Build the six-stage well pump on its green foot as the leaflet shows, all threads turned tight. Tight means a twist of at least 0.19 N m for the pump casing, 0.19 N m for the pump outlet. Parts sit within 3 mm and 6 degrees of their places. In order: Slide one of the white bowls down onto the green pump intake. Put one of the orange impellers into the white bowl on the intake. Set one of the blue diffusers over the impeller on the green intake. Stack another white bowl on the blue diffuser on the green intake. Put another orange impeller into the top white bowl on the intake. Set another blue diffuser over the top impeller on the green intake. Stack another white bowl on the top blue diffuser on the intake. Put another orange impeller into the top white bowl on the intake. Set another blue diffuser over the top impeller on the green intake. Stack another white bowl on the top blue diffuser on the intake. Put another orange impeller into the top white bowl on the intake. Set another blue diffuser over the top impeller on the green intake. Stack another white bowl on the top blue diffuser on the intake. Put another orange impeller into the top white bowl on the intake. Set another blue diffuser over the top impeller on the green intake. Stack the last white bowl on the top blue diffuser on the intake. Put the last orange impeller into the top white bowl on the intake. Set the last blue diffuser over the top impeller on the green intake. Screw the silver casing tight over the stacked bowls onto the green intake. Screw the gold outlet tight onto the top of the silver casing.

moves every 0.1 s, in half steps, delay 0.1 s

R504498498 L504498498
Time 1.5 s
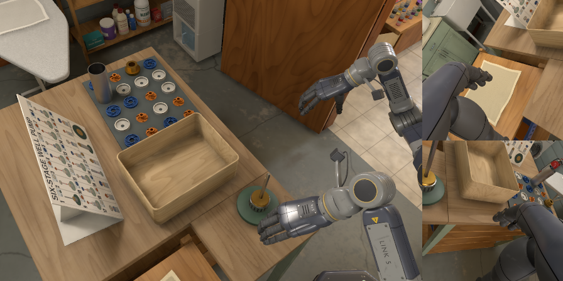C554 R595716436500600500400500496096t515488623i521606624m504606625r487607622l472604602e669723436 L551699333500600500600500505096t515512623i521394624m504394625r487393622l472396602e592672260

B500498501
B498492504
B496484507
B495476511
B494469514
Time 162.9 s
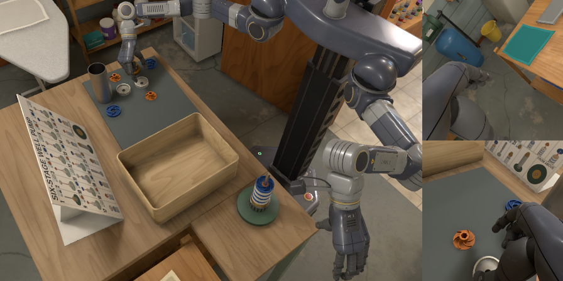C554 R437761521539590482459500409043t515507624i515586625m506544574r490540566l479539560e501714568 L573699320500600500479500598096t515512623i521394624m504394625r487393622l472396602e634685367

R486508522
R494504511
R499500504
hold
hold
hold
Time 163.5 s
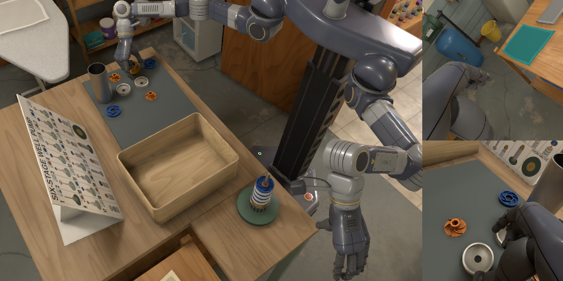C554 R435763524539591483459500409043t515507624i515586625m506544574r490540566l479539560e499714566 L573699319500600500479500598096t515512623i521394624m504394625r487393622l472396602e634685367

hold
R502498498
R503498496
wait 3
R510508500
R514518499498500500500
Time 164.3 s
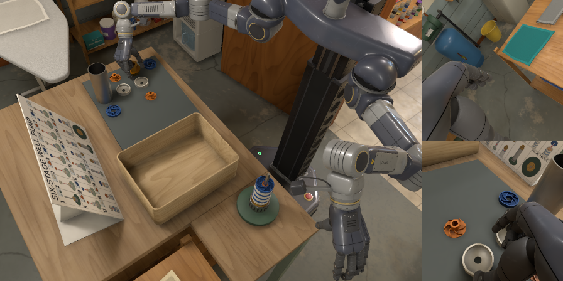C554 R435763523539591483459500409043t515507624i515586625m506544574r490540566l479539560e499714566 L573699319500600500479500598096t515512623i521394624m504394625r487393622l472396602e634685367

R514528499
R512534500
R510538500
R506534499e499510494
R504526499
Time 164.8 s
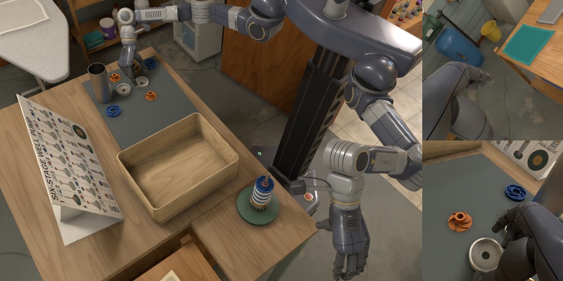C554 R438772523539590482459500409043t515507624i515586625m506544574r490540566l479539560e502719567 L573699319500600500479500598096t515512623i521394624m504394625r487393622l472396602e634685367

R502518500
hold
hold
hold
R502500500t500508500i500492500
Rt500511500i500488500
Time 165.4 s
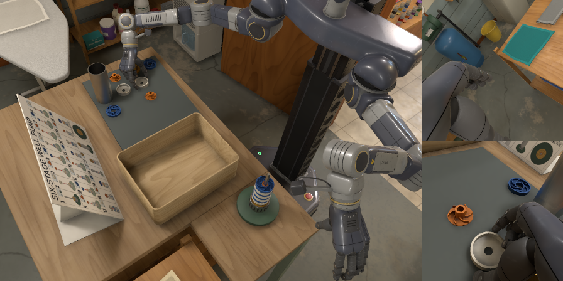C554 R438775523539590482459500409043t515507624i515586625m506544574r490540566l479539560e501720566 L573699319500600500479500598096t515512623i521394624m504394625r487393622l472396602e634685367

R502500500t500511500
Rt500503500i501498500
R505490495t500507499i501495499m500500498r500500498l500501498
R512476490t500511499i501490499m500500497r500500497l501500497
R525462476m500500497r500500497l501500497
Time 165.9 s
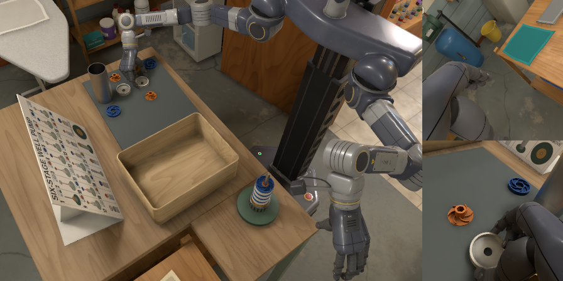C554 R438774522539590482459500409035t515512624i515580625m506544573r490540565l478539559e502720567 L573699319500600500479500598096t515512623i521394624m504394625r487393622l472396602e634685367

R539454456t501512499i501487499m500500497r500500497l501501497
R554450437t501513499m500500497r500500497l501500497e527490531
R565448421m500500497r500500497l500500498
R573450412500502498500i501488498m500500497r500500497l500500498
R576452406e516494515
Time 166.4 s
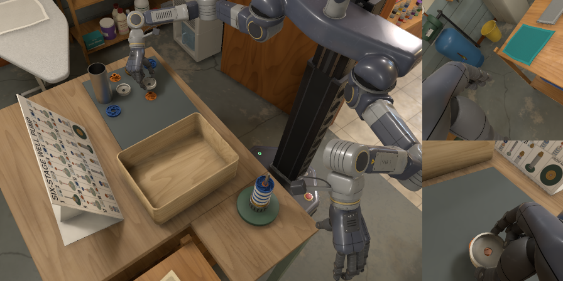C554 R452762506539591482458500409034t515512625i515579626m506544568r490540560l479539554e510719575 L573699320500600500479500598096t515512623i521394624m504394625r487393622l472396602e634685367

R578456407498502500500m500500497r500501497l500501498e506488509
R578456407e497484504
R578458407e487484495
R579458405m500501498r499501499l500501499e476480487
R579460405500502500500e466474477
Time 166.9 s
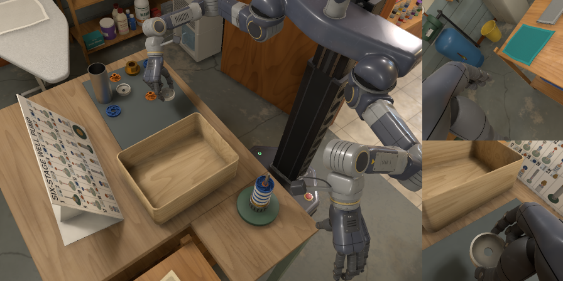C554 R473750480538591482457500410034t515512625i515578625m507544564r490541557l479541552e508714575 L573699319500600500479500598096t515512623i521394624m504394625r487393622l472396602e634685367

R578460407e458464472
R578460407r500502499e450460460
R578460407498502498500e445458445
R578460407e443454435
R578462407498502500500e442444418
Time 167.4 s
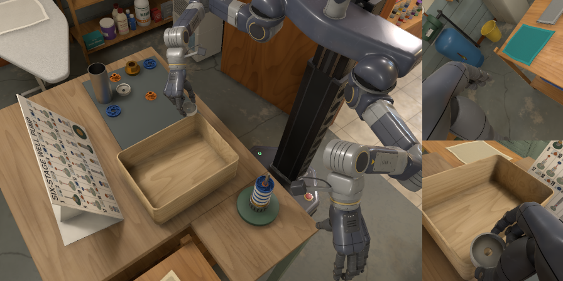C554 R492740456538591482456500410035t515512625i515578625m507545563r490543556l478541551e497705566 L573699319500600500479500598096t515512623i521394624m504394625r487393622l472396602e634685367

R578462407
R578462407500504500500
R578462407
R578462407e472448377
R579464405498502500500e487446370
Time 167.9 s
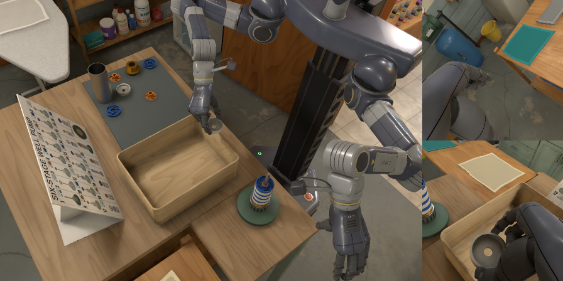C554 R515729427538591481455500411035t515512625i515578625m507545563r490543556l478541551e482686532 L573699319500600501479500598096t515512623i521394624m504394625r487393622l472396602e634685367

R579468405e500454370
R580470407e511466372
R578470407498502500500e523474374
R575476410e535480378
R572484416e541488390
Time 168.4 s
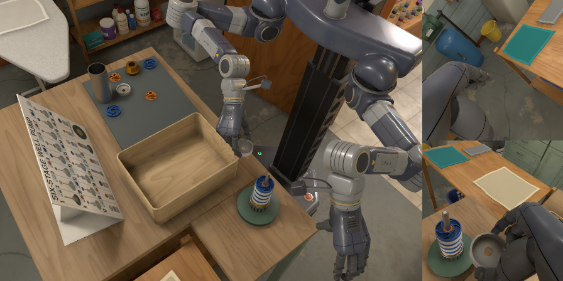C554 R537721400538590480454500411035t515512625i515578625m507545563r490543556l478541551e487676497 L574699319500600500479500598096t515512623i521394624m504394625r487393622l472396602e634685367

R559494432e539496412
R546502449e532502435
R528506469e522502459
R515506484
R505502495
